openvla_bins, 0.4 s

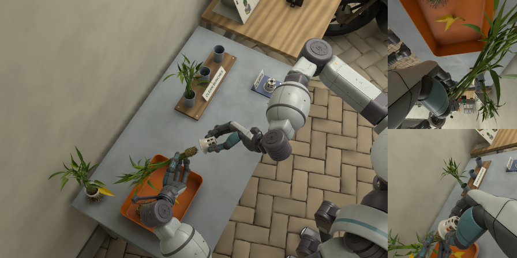R 65 52 1391, -87 39 28, -5 -65 76, 35, tips 21 30 153, 30 87 154, 5 84 154. L -54 113 1429, 19 -94 28, -42 -33 -85, 19, tips 21 -37 153, 34 -76 155, 8 -77 154. Base. Camera 1598, 2 -44 -90

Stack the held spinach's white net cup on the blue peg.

131 126 128 128 128 128 43 128 128 128 128 128 128 128 128 128 131 115 137 130 118 133 10 128 128 128 128 128 128 128 128 128 128 128 128
